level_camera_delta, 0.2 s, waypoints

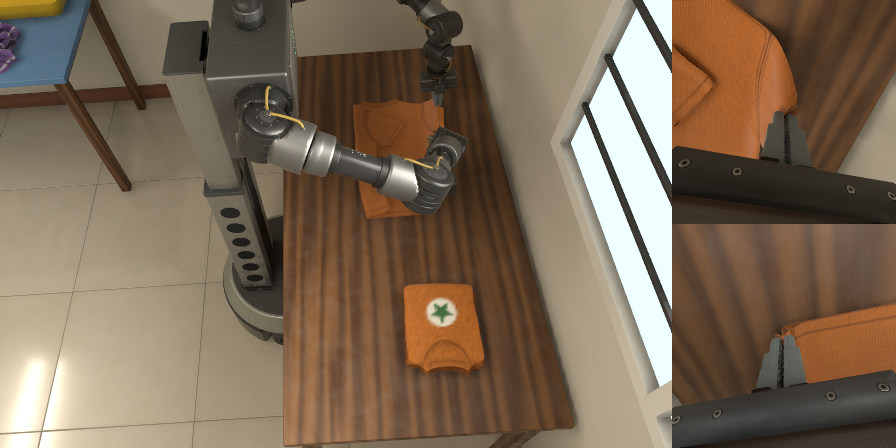R 243 1387 936, 10 100 1, -99 10 -6, 3. L 276 1321 1292, 10 100 1, 99 -10 5, 3. Base. Camera 1427, -4 85 53, 100 4 0

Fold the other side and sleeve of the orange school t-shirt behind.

R492496500500500495498 L473486498500500496499 B500500500
